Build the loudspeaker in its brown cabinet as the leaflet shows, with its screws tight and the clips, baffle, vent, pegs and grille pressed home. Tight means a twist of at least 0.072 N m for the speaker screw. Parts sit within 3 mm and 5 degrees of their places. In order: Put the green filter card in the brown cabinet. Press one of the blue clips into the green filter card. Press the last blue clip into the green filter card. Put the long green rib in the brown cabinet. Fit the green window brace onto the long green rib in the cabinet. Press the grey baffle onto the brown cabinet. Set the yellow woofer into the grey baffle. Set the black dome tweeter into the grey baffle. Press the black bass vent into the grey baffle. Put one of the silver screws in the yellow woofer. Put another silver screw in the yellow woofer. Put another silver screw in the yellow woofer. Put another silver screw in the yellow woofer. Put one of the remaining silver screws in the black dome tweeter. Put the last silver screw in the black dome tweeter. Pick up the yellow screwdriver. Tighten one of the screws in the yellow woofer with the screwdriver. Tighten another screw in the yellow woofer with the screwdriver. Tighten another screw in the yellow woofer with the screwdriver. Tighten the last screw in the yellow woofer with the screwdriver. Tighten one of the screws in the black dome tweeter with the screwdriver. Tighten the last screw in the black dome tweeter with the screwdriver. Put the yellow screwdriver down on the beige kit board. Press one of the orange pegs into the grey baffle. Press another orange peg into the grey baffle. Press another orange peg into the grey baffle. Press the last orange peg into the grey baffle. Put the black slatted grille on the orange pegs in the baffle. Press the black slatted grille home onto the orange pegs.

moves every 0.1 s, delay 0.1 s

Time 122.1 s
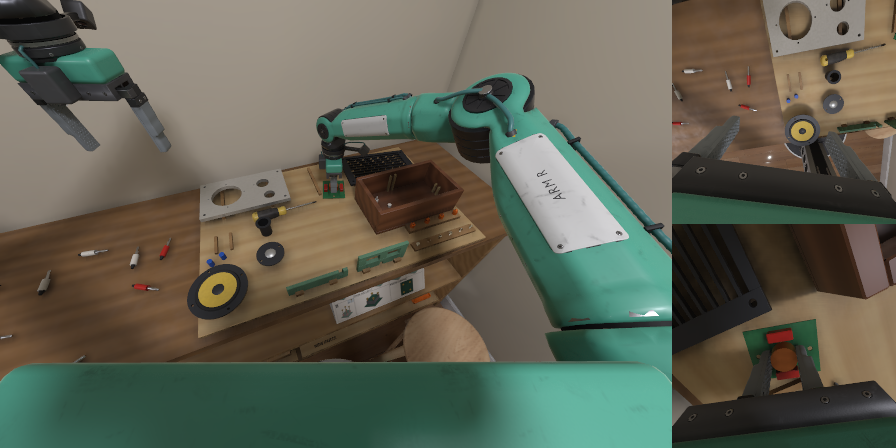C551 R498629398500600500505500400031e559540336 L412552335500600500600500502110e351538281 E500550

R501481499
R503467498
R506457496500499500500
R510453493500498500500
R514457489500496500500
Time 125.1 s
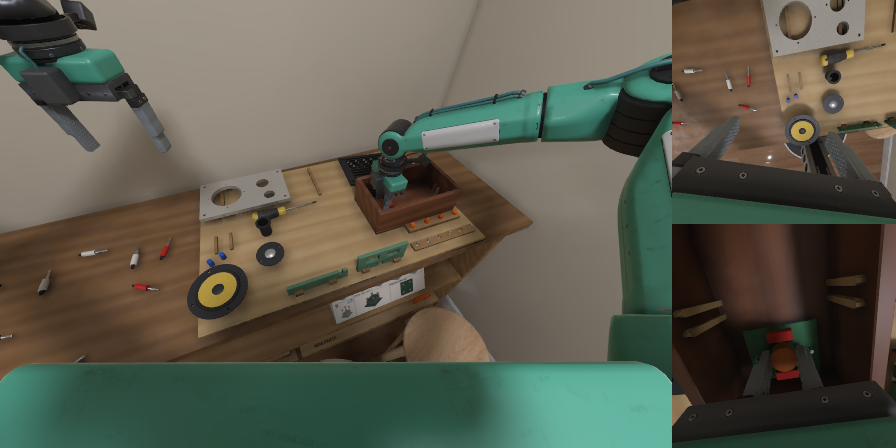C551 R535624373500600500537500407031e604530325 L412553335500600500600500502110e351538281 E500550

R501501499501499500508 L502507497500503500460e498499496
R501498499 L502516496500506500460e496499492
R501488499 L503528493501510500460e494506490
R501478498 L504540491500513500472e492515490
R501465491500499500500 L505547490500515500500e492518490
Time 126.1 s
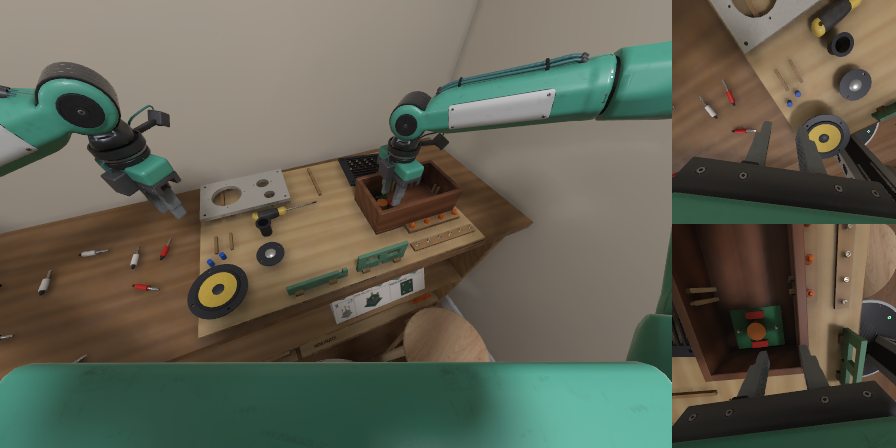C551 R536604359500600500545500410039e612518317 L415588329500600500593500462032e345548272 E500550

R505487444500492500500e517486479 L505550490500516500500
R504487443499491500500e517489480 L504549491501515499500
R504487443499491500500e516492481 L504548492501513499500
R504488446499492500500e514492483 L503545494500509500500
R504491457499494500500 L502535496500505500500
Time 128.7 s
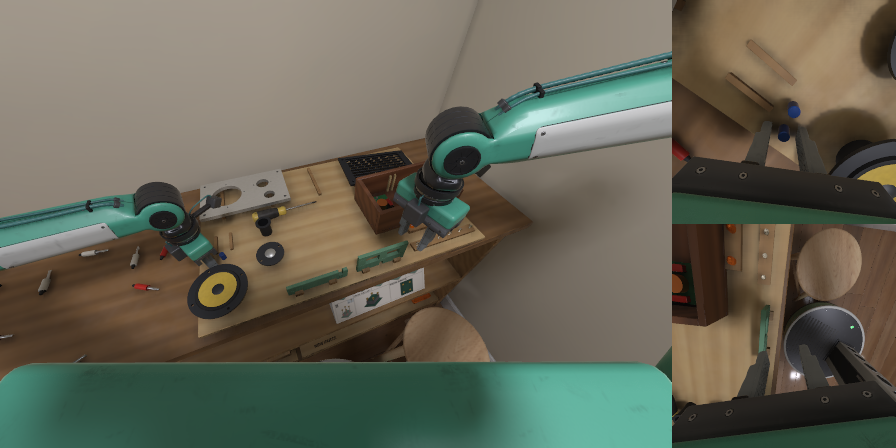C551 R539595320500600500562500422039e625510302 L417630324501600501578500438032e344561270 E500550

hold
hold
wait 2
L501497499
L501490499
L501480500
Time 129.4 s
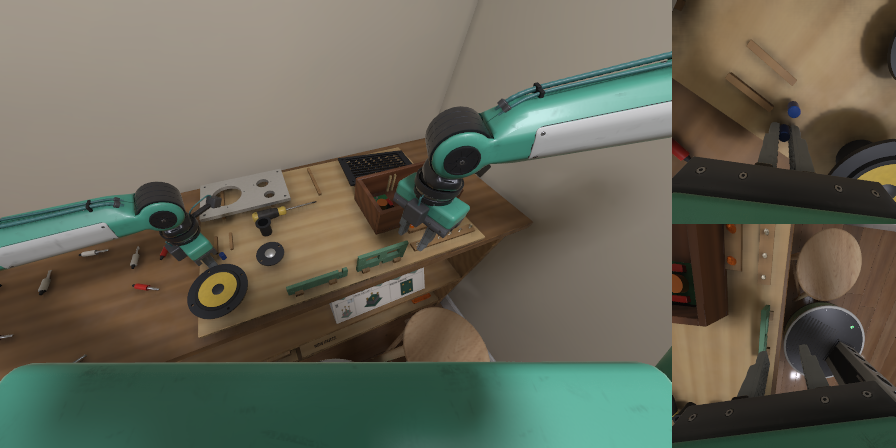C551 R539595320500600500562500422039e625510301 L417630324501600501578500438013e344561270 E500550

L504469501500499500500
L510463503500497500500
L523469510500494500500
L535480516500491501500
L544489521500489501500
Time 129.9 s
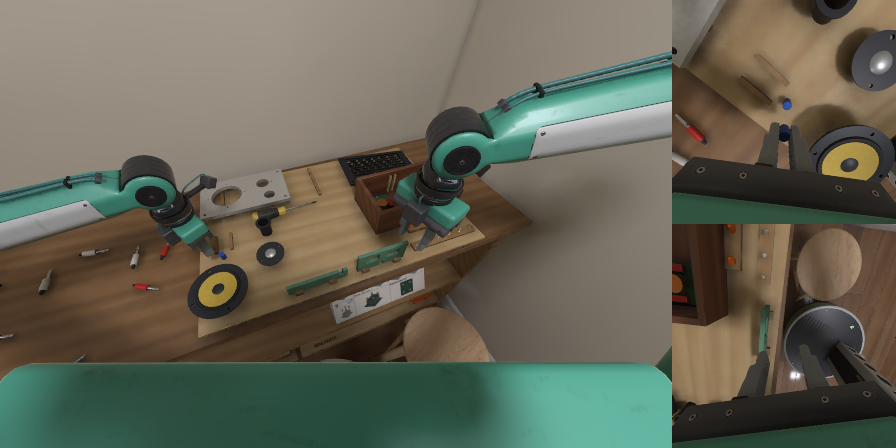C551 R539595320500600500562500422039e625510302 L422616327501600501581500441013e346558274 E500550

L548493523500488500500e532498554
L550494523500487499500e535496552
L550494522500487499500
L550494522501487500500
L549494523501487500500
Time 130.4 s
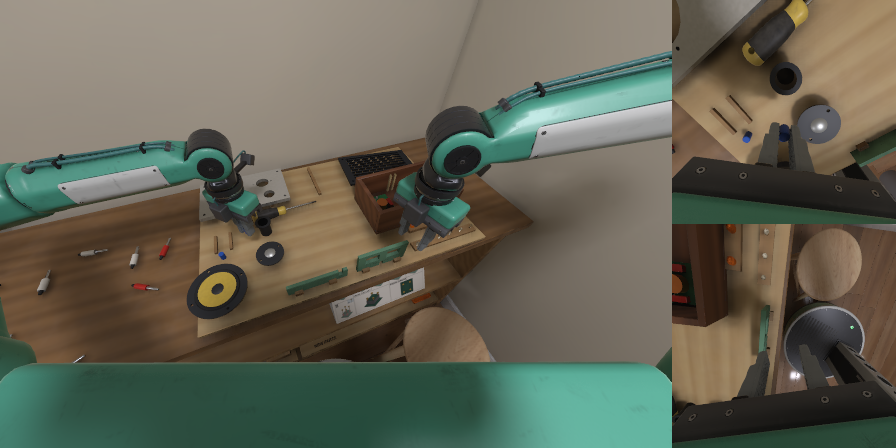C551 R539594320500600500562500422039e625509301 L446611339501600500592499460013e362556301 E500550

L549495523501487499500
L549495523500487499500e545497535
L549495523500487500500
L548494523501488500500
L548495523501488499500
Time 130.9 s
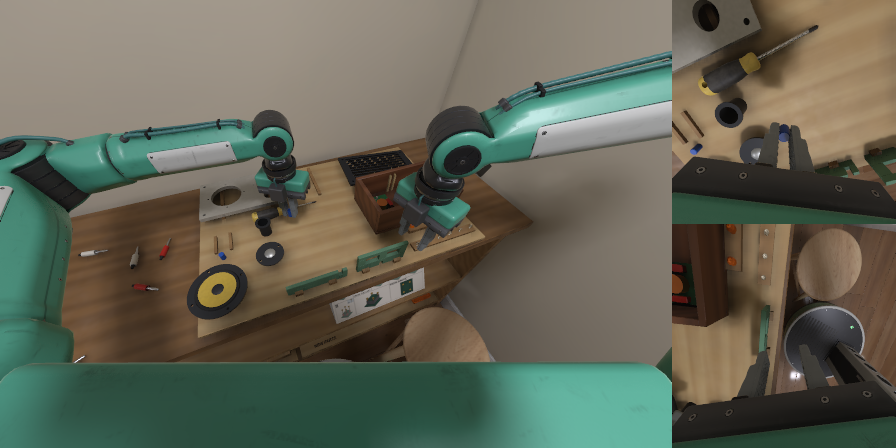C551 R539595320500600500562500422039e625510301 L471609352500600500599500484013e385555321 E500550

L548494523501487499500
L549495522501487500500e552495520
L549494522501487500500
L548494523501487499500
L548495523501487499500
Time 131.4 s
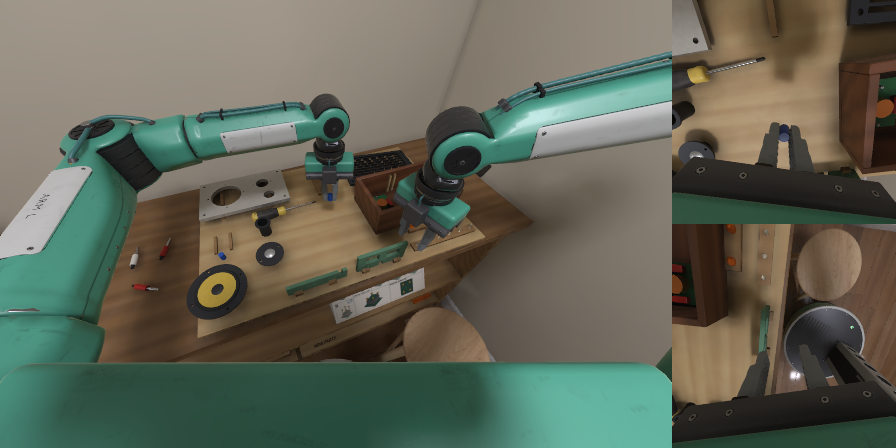C551 R539595320500600500562500422039e625510301 L496607365500600500600500507013e410554332 E500550

L548495523500487500500
L548495523500487500500
L547497523501487499500e559497502
L544502522501488499500e556500498
R499499499 L529518515501492500500e541509497
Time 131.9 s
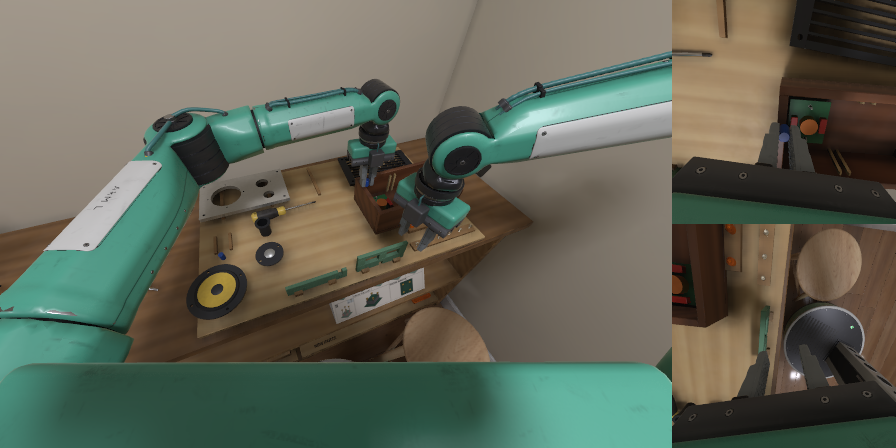C551 R539595320500600500562500422039e625510301 L522605378500600499595500530013e439553336 E500550

L513534507e519518497
L502535503501499499500
L499525500
L498512499
hold
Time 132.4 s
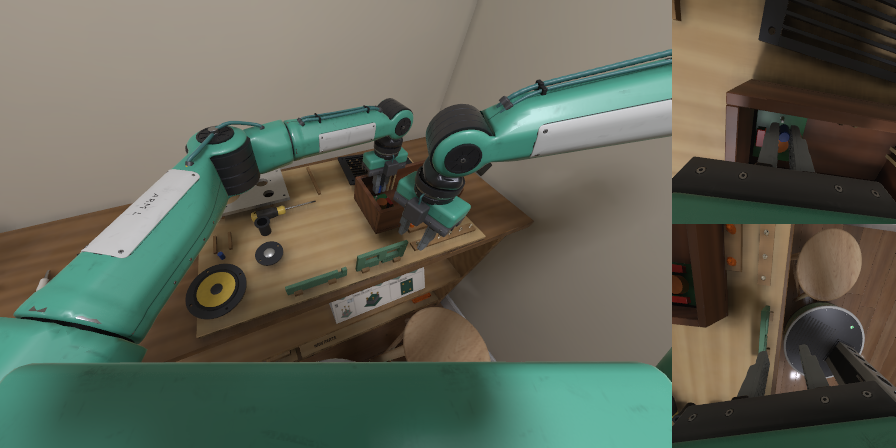C551 R539594320500600500562500422039e625509301 L530617382501600500593499538013e450559335 E500550

L499499499
hold
L499499499
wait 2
L498499499
hold
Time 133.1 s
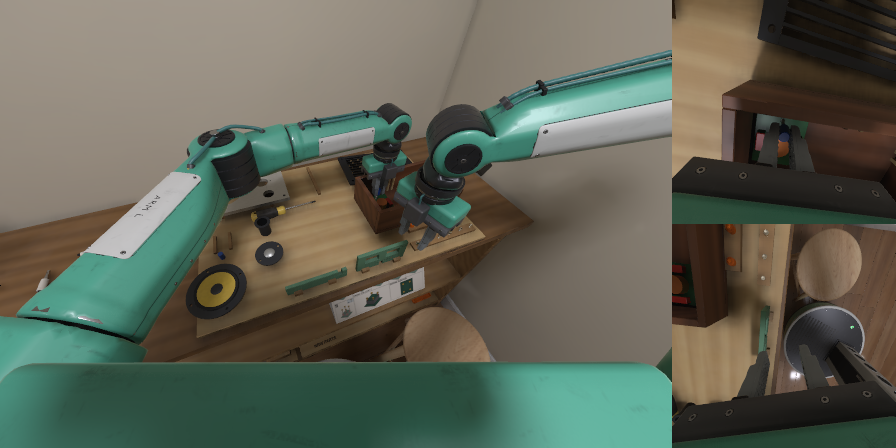C551 R539594320500600500562500422039e625509301 L530619383501600500593499538013e450560335 E500550

hold
hold
L499502499501500501500
L498505500502500501500
L498507499
L498506499
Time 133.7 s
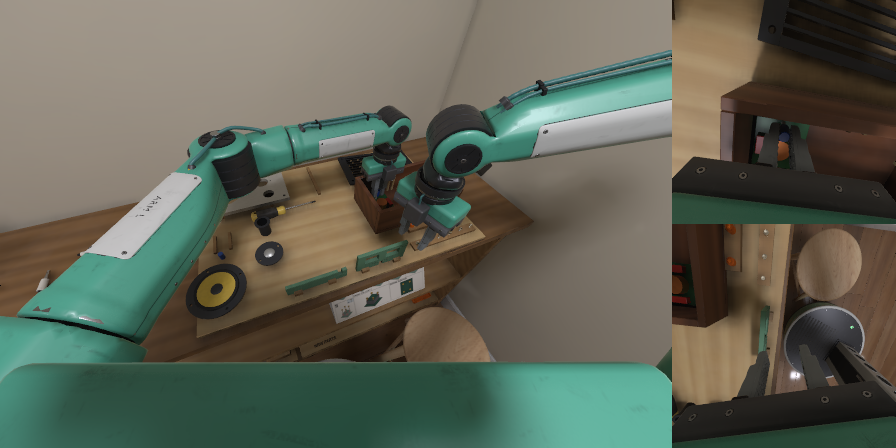C551 R539594320500600500562500422039e625509301 L530620383500600502593500537013e450560335 E500550

L499504499
hold
hold
hold
L499505499
L499511499
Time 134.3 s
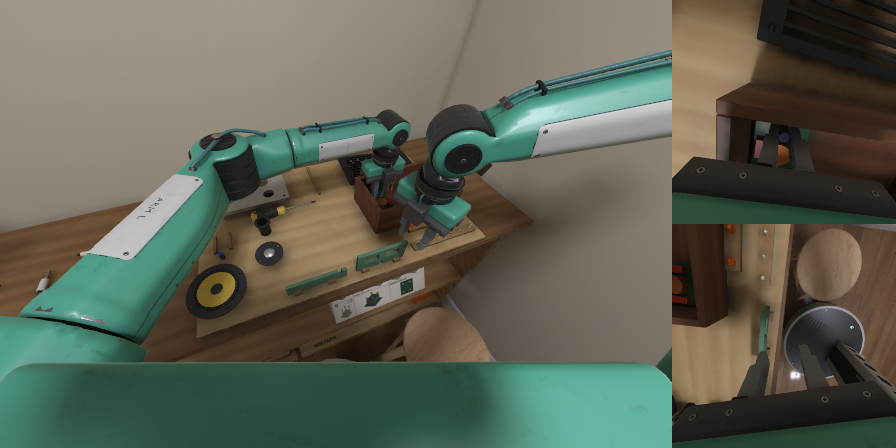C551 R539594320500600500562500422039e625509301 L529622383500600502593500538013e450561335 E500550

L499514499
L499515499
L499516499
hold
L499511499
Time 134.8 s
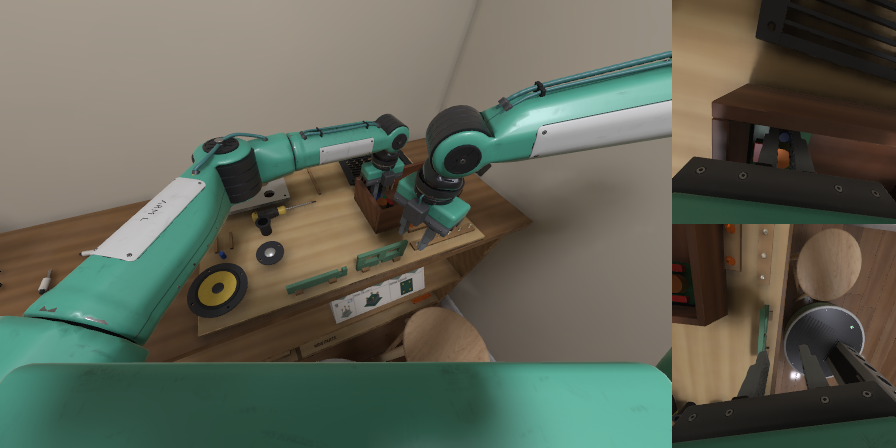C550 R539594320500600500562501422039e625510302 L530624384500600503593499538013e451563336 E500550

L499506499
L499501499
L499496499
L499495499
hold
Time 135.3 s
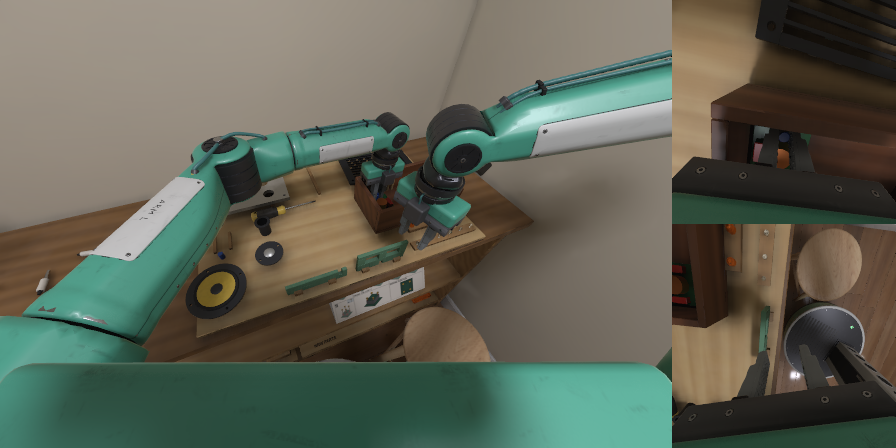C551 R539594320500600500562500422039e625509301 L529624383500600502593500538013e450563335 E500550

hold
R507499498 L499497499
R517499498 L499500499501500500510e503497500
R532499498
R543499499e536517468 L499498499
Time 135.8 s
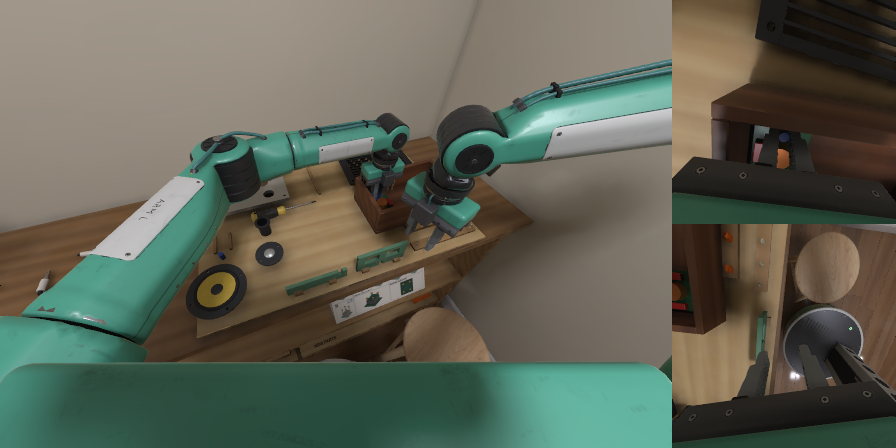C551 R544594319500600500562500422039e628511298 L530624383500600502593499537022e450563335 E500550

R549500500e539522461 L499491499
R550500499e540533459 L499480499
R549500499e538541459 L498467498
R547499499 L494459497500500500509
R537499499 L483463492
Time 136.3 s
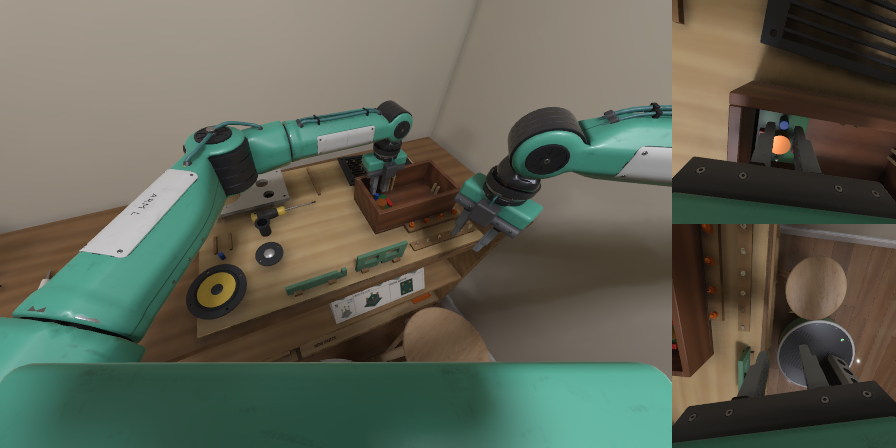C551 R567595320499600500562501422039e649526278 L529617383500600503593499537023e449558335 E500550

R525499499 L471473486
R511499500 L458486481
L450494477e446498499
R499499499 L447501475499500500500e442501495
L447504474e444502492
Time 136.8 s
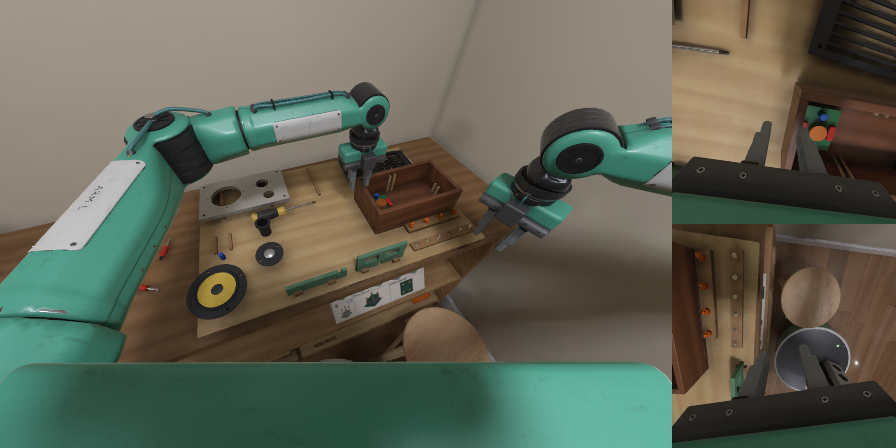C551 R579595320499600500562500422039e655534268 L511605374500600503593499537032e429553336 E500550

L448506474
L448506474
L447508474
R499499499 L447508475499501500500
L447509475e450504477
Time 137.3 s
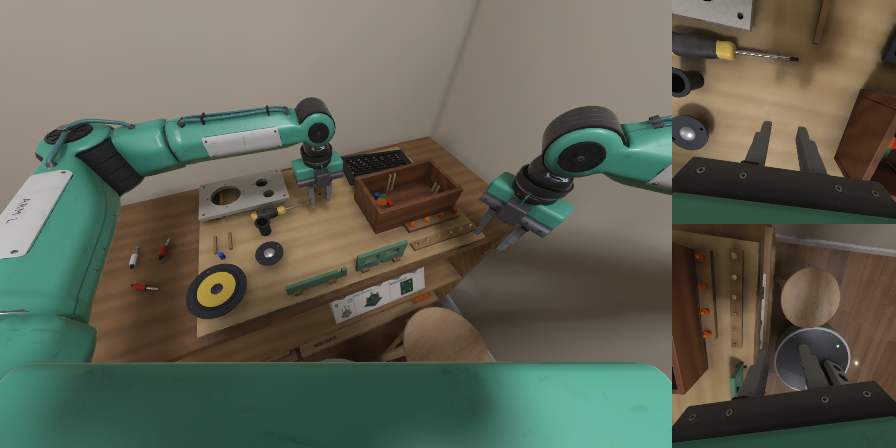C551 R579594320500600500562500422039e656534268 L487608362500600502593499537032e400554329 E500550

L447509475499500500500e451502473
L448508474
L448508474
L448508475
L448509475
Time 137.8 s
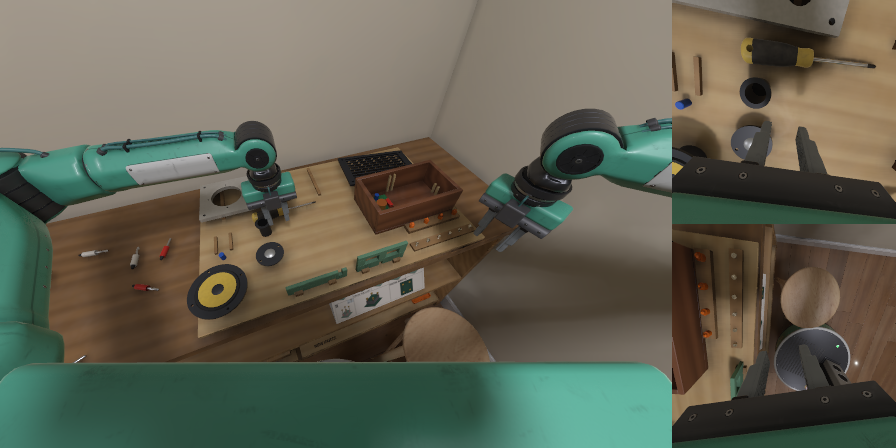C551 R579595320500600500562500422039e656534268 L461613348501600502593499537032e374557314 E500550

L448510475
L449512476499500500500e461502454
L451514476e467501454
L454515477
L463513482
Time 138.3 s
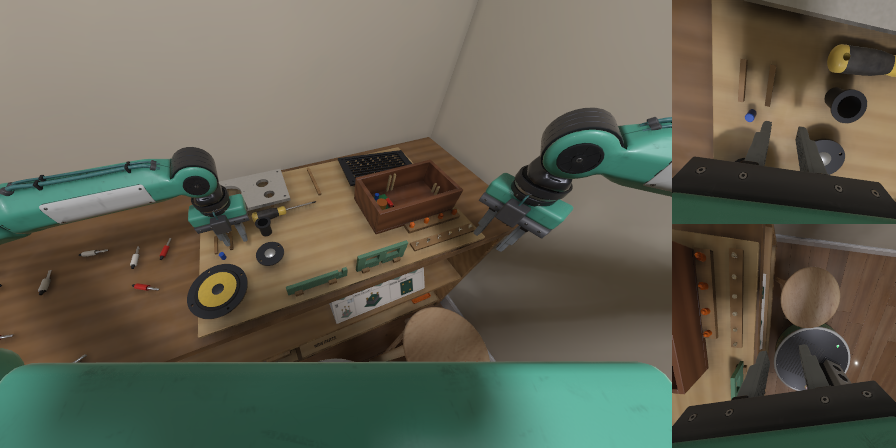C551 R579595320500600500562500422039e656535268 L432620334501600501593499537032e353559290 E500550

L475510487
L488504494
L496501498
hold
hold
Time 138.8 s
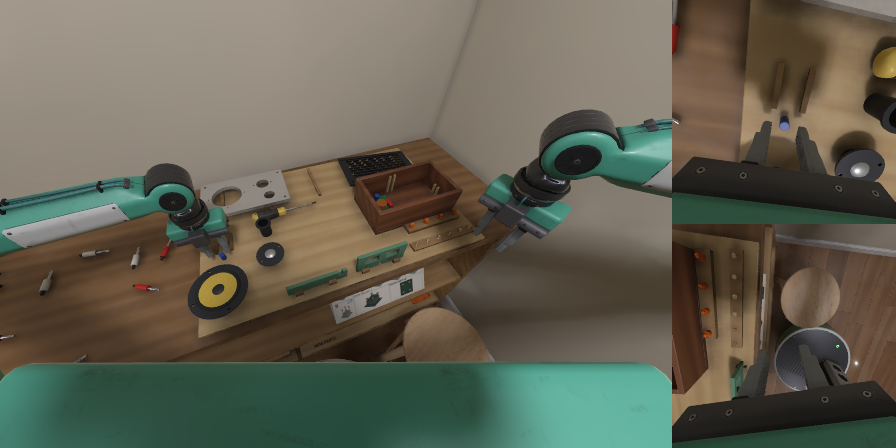C551 R579596320500600500562500422039e656534268 L423624330501600501593499537032e347560278 E500550

hold
hold
hold
R499499499 L501499499
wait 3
L500507500500501500500
L500514500
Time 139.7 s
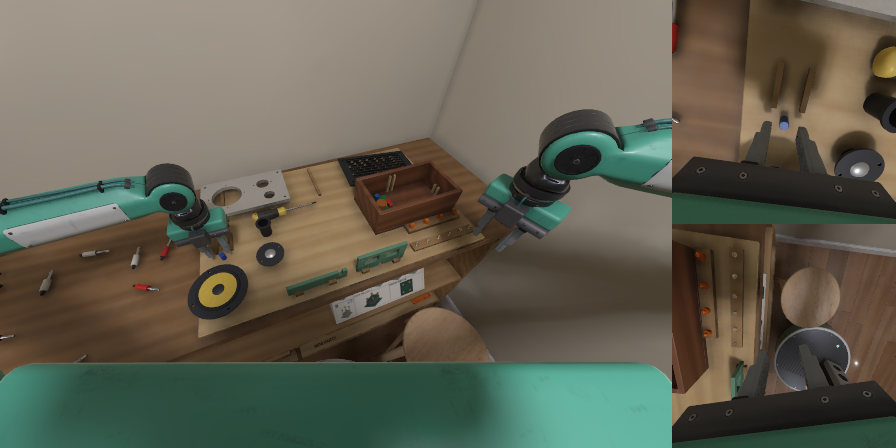C551 R579595320500600500562500422039e656534268 L423624330501600501593499537032e347560278 E500550

L500517500
L500514499
L500508499500500500500
L500503499
hold
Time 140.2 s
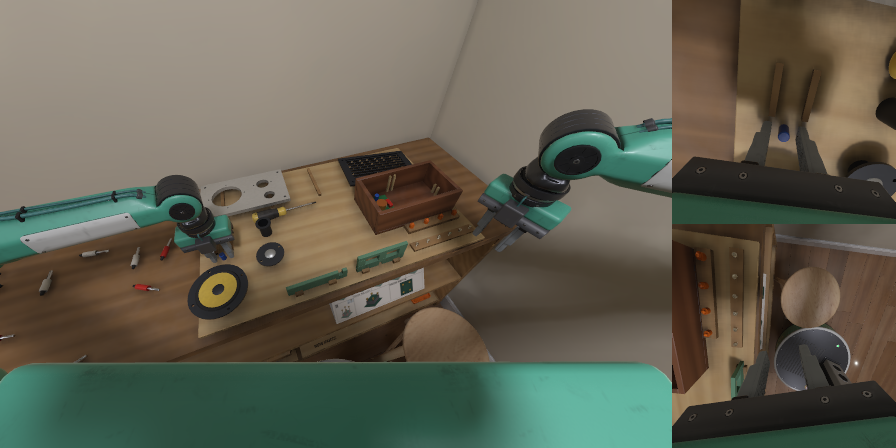C551 R579595320500600500562500422039e656534268 L423631330501600500593499536032e347563278 E500550

hold
L500499499500500500468
hold
hold
hold
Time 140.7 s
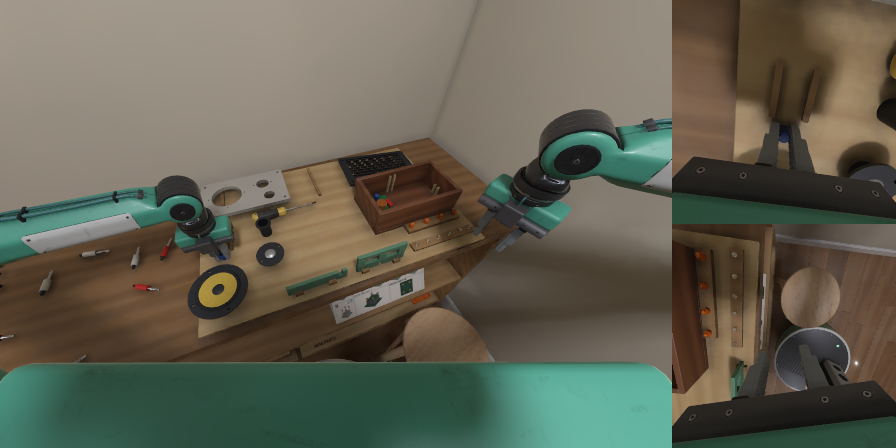C551 R579595320500600500562500422039e656534268 L423631330501600500593499536013e347563278 E500550

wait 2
L500497499
L502490500
L506483501
L520479505
L534478510e518493535
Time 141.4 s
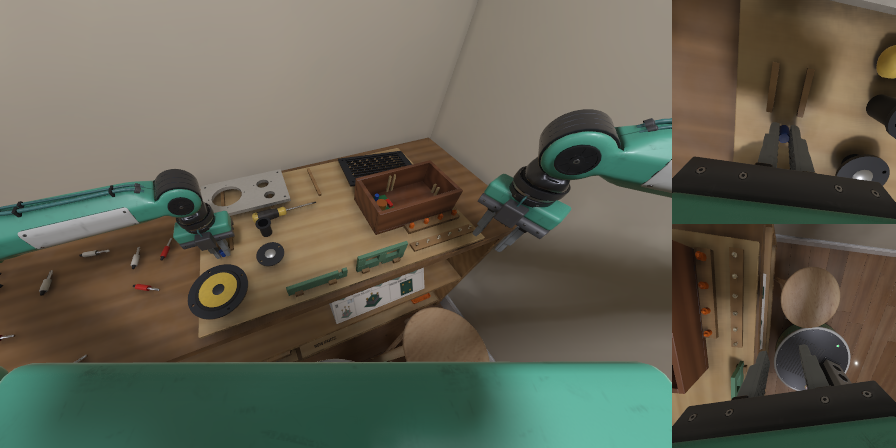C551 R579595320500600500562500422039e656534269 L425626330501600500593499536013e348562279 E500550

L546479514
R501500500 L551482515
L553485515
L553487515
L554489515e544496543
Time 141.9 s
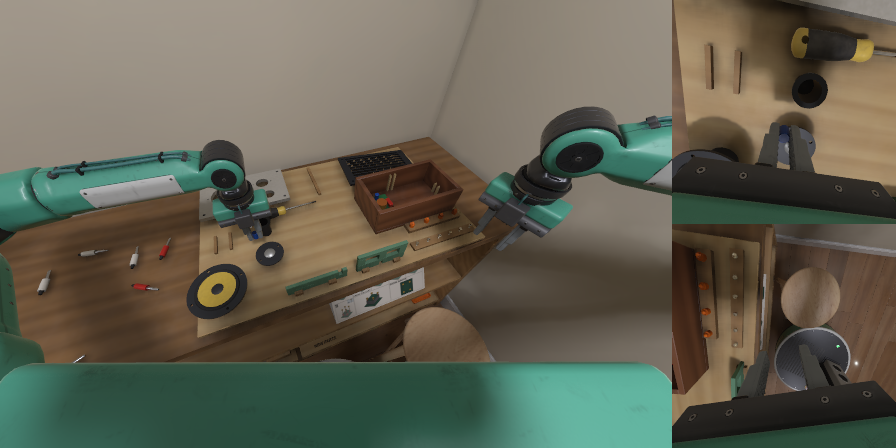C551 R579595320500600500562500422039e656534268 L450616339500600500593500536013e362559302 E500550

L554491516e546493540
L554492516e548496536
Re500498501 L554492515e549499532
R499498499 L554491516501499499500e551497529
L554492516
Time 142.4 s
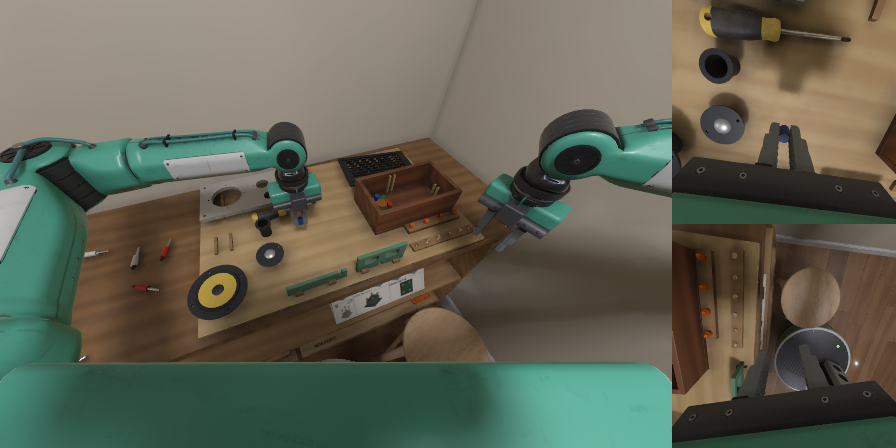C551 R579596320500600500562500422039e656534268 L478613348500600500593500536013e386558322 E500550

L553491516
L553491516
L553492515
L553492515e555496512
L553492516e557494509
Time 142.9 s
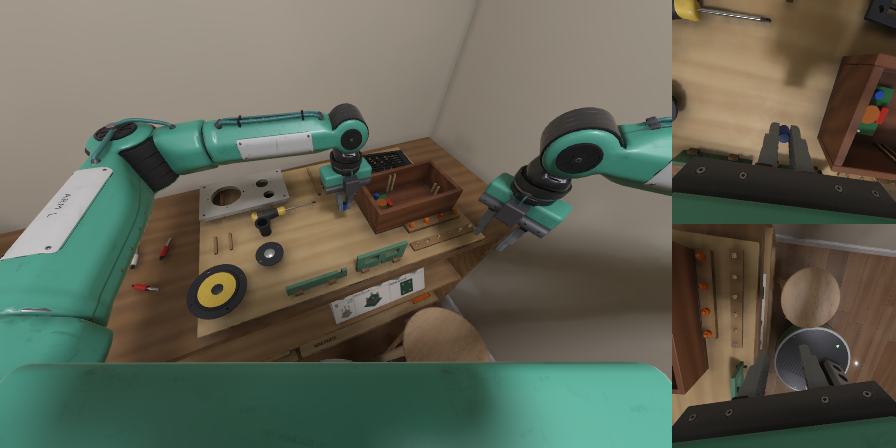C551 R579595320500600500562500422039e655534268 L506608357501600500593500537013e414556333 E500550

L553492516e556493505
Re498499502 L553494516
L550497515
L535514510
L517534505
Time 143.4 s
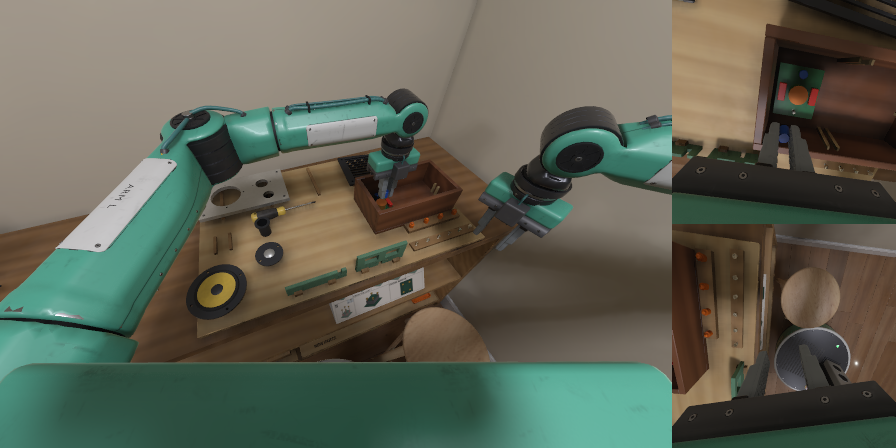C551 R579595320500600500562500422039e655533268 L531605366500600500593500537013e443552336 E500550

L503537503
L499528501
L498514499500500500500
hold
hold
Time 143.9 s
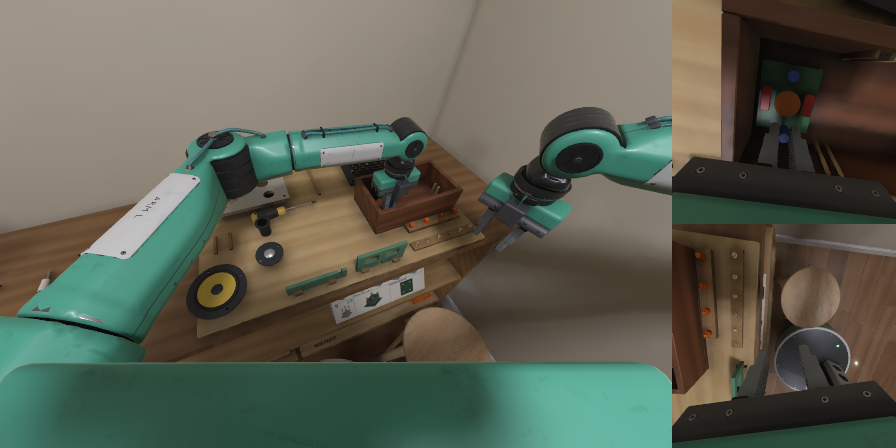C551 R579595320500600500562500422039e655533268 L536620367501600500593499537013e449561335 E500550

hold
hold
L499499499
L499499499
L498499499
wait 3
L499502499
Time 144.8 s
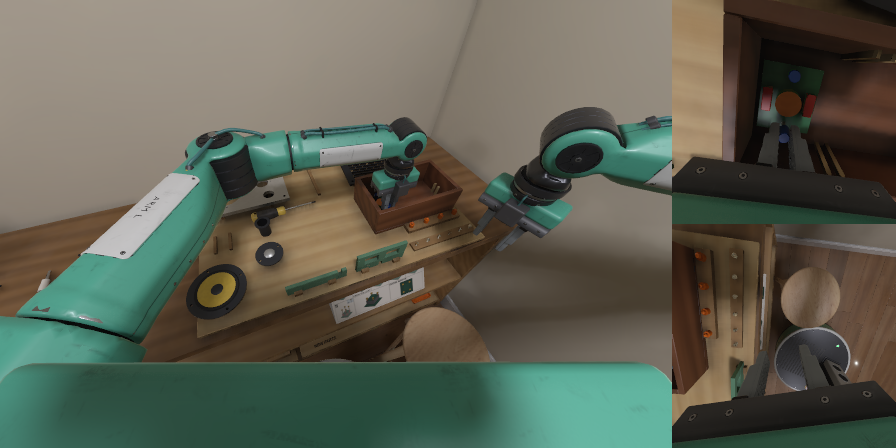C551 R579595320500600500562500422039e655533268 L536620367501600500593499537013e449561335 E500550

L499505499501499500500
L499507498
L499506498
L499504499
hold
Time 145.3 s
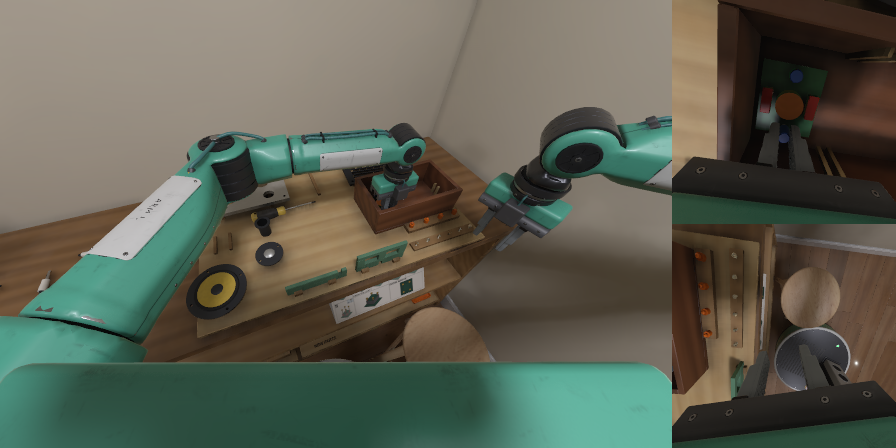C551 R579595320500600500562500422039e655533268 L535623367500600501593499538013e448562335 E500550

hold
hold
L499504499
L499510499
L499514499
L499516499
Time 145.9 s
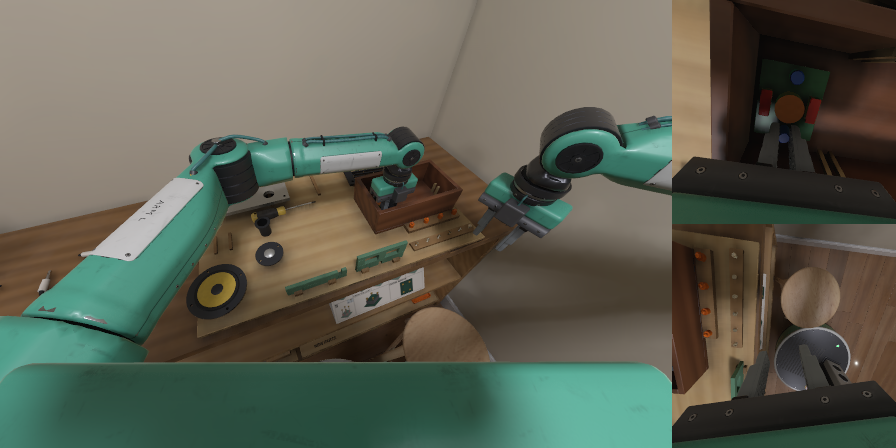C551 R579595320500600500562500422039e655533268 L535625367500600501593499538013e449563335 E500550

L499517499
L499516499
L499512499
L499506499
L499501499
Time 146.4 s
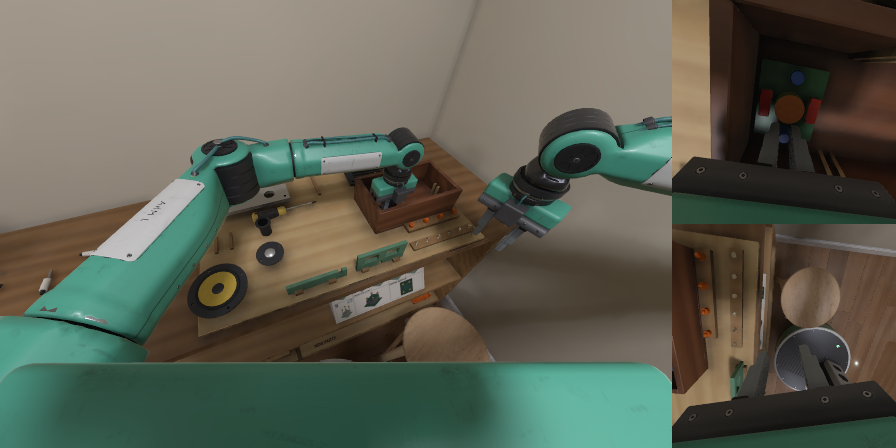C551 R579595321500600500562500422039e655533269 L536625368500600501593499538013e449564336 E500550

L499496499
L499495499e500496500
Le501496500
hold
hold
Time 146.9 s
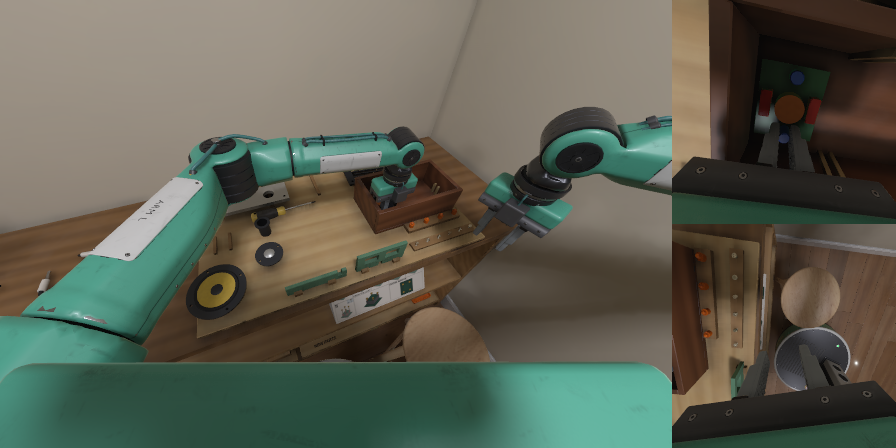C551 R579595320500600500562500422039e655533268 L535625367500600501593499538013e448563335 E500550

hold
R495500498500497500493 L499498499
R491501498500493500500 L499501499500500500510
R485502498500487500500
R480503498500483500500 L499499499
R478504498500481499500 L499492499
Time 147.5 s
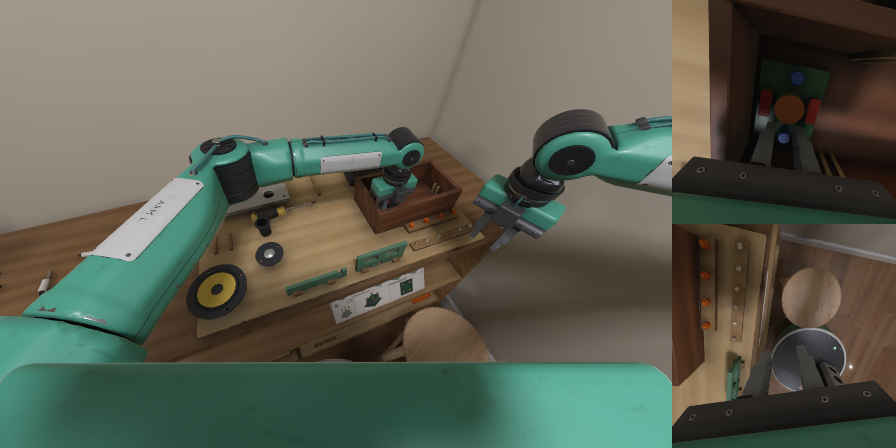C551 R575596320500600500570500428032e654532271 L535625367500600501593499538023e449564335 E500550

R477504497500481500500 L499483499
R477503497500480500500 L499471499
R477503496500480500500 L497463499e500481501
R478504497501480500500 L490461501e492479501
R478504497501481500500 L480466504
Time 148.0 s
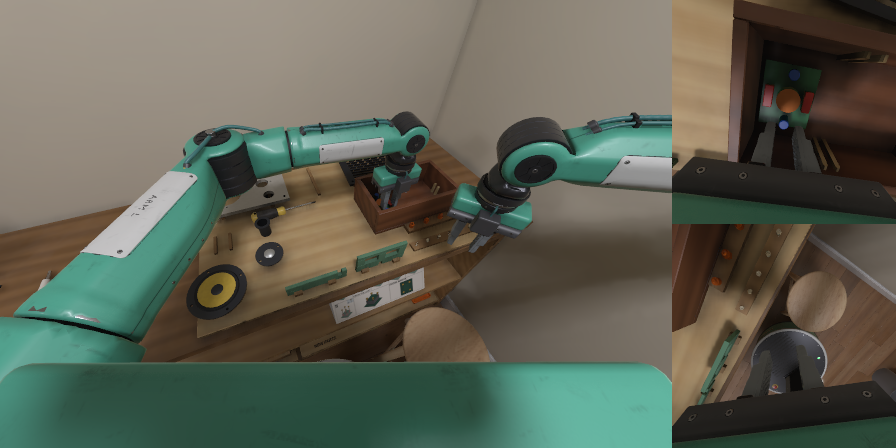C551 R564598319500600500590500457032e647527282 L535615367500600501593499538023e448558336 E500550

R477504497500481500500 L467475508
R477504497500481500500e483493521 L457484511
R477504498500480501500e483493519 L451489512e459494499
R477503497500480500500 L450489512e460493498
R478503496500481500500 L450489512e460494496
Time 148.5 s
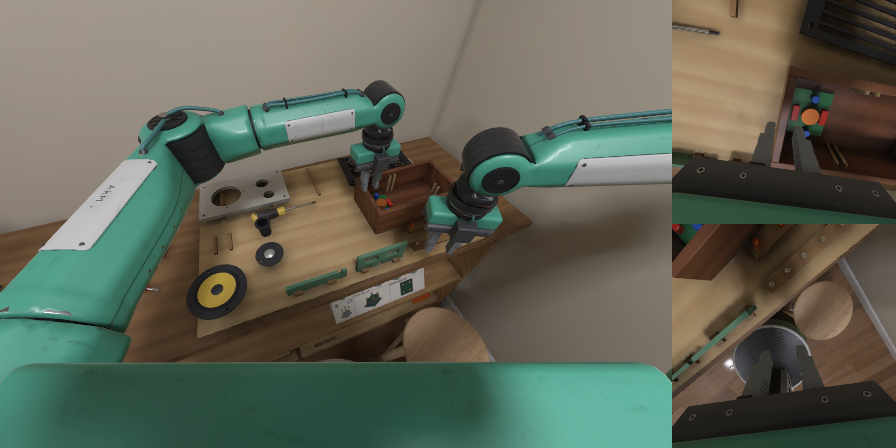C551 R553601318500600500600500492032e639523293 L518603371501600501593499538023e433552336 E500550

R478503497500481500500 L451490512
R478504497500481501500 L451490513
R477504497500480500500 L450490513
R477504497500480500500 L451491512
R477504498500481500500 L454491511
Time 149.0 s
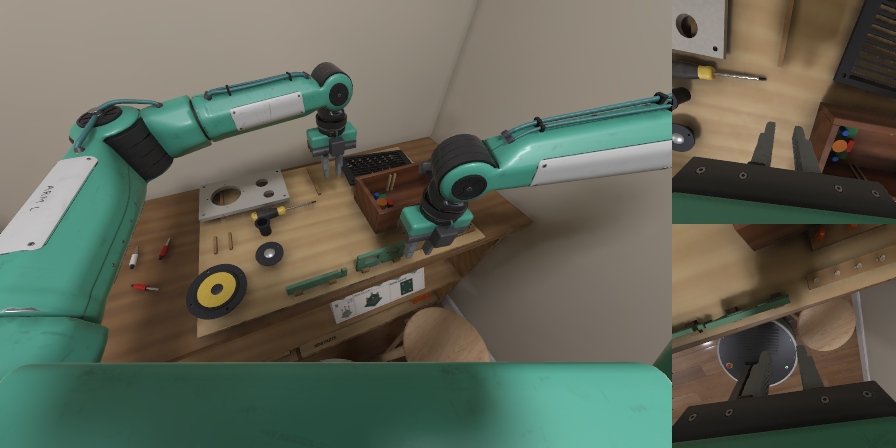C551 R542602316500600500596500527032e629521304 L492597378501600501593499538023e412549333 E500550

R478504497500481500500e479499519 L464493508499501500500e478496493
R478503497500480500500e478499519 L476495505
R479504497500480500500e478500518 L488497502500500500500
R479504497500481501500e478502516
R478504497500481501500
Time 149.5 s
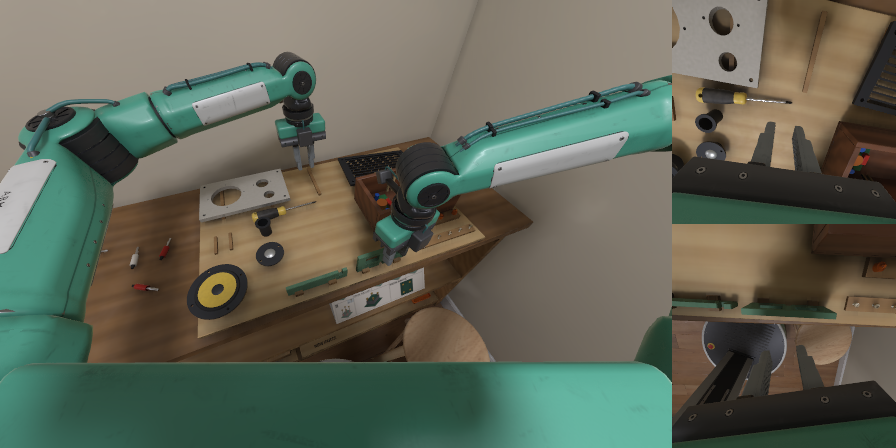C551 R532605315500600500583500556032e618521314 L477595382501600500593499537023e401548329 E500550

R478504497500481500500
R478504497500480500500
R478503497501480500500
R478504497501481501500
R478504497500481500500
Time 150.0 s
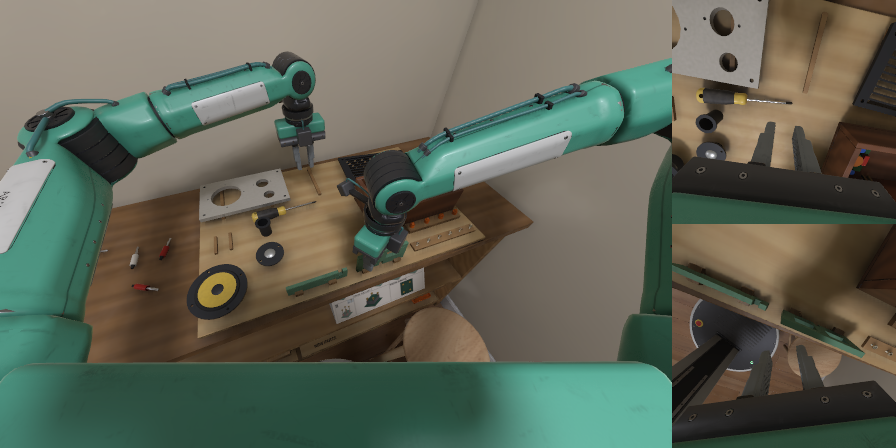C551 R519607314500600500555500584032e606522321 L476595382501600500593499537023e401548329 E500550

R478504497500481500500e477503512
R478504497500480500500e477503511
R479505497500480500500e478507511
R479506497500481500500e478509511
R479507497500481501500e477507509
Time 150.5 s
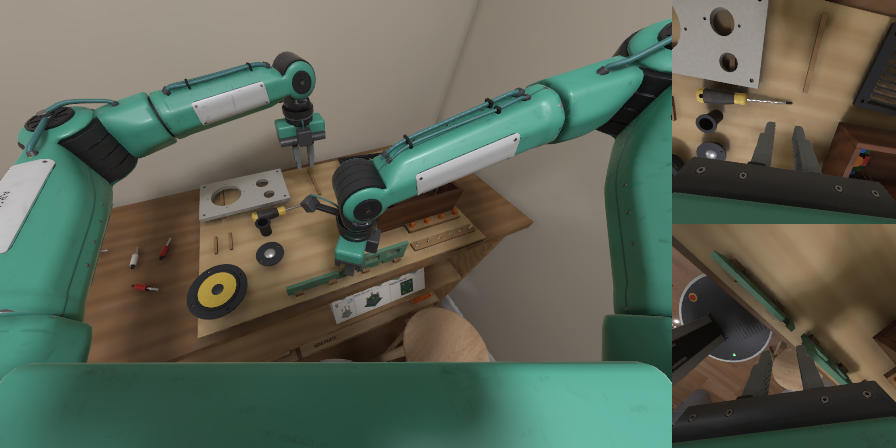C551 R508610313500600500522500598032e593524328 L476595382501600500593499537023e401548329 E500550

R478508497500480501500
R478508498501480500500
R479509497501481500500
R479510497500481500500
R480509497500482501500
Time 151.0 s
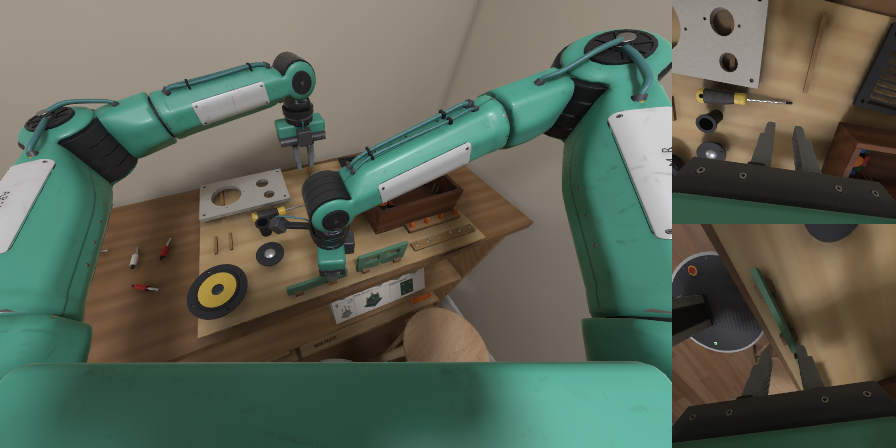C551 R496615312500600500486500599032e580528332 L476595382501600500593499537023e401548329 E500550

R484507498500486501500
R489504498500490500500
R495502498500495500500
R499500498
hold
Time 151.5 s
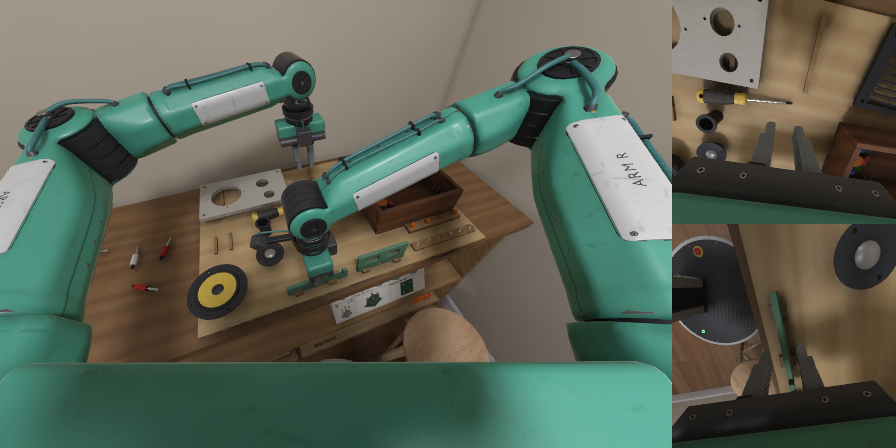C551 R489618311500600500465500593032e573532334 L476595382501600500593499537023e401548329 E500550

hold
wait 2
L501499499
L502499499
hold
hold
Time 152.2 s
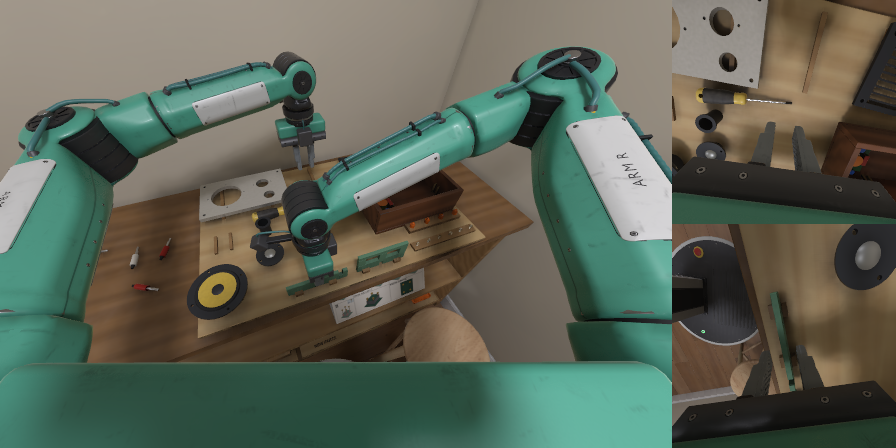C551 R489618311500600500464500593032e573532334 L477595382501600500593499537023e401548329 E500550

hold
R501508500
R501516500501500500500
R501519499e496511503
R500517499e495508502
R500511499
